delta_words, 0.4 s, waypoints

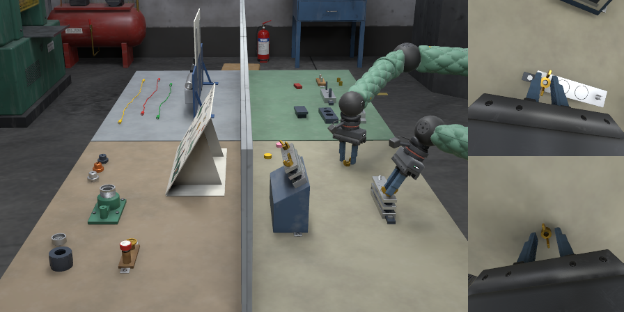R 405 826 1998, 0 100 0, -73 0 68, 36. L 455 762 1609, -50 87 -3, -7 0 100, 19. Camera 1730, 0 38 93, 100 1 0

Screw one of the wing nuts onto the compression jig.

R down 9 L left 1 down 1 away 1 cw 17 close 11
